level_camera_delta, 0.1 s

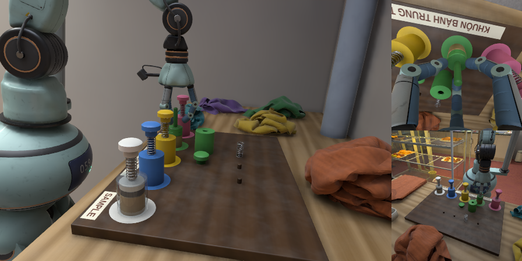R -48 193 704, 0 100 1, 48 -1 88, 34, tips 0 -25 147, 22 12 146, -22 13 146. Base. Camera 297, 1 31 95, 100 -4 0

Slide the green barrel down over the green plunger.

R500496501500500500501t500500499i500500500m500500500 B500500500
